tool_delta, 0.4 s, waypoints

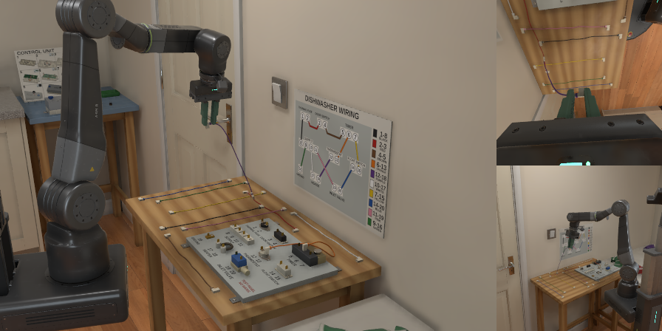R -119 432 1599, -10 97 20, -89 0 -45, 17. Base. Camera 723, 0 34 94, 100 1 0

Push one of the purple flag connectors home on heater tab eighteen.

R506573465502467505483 B500499500
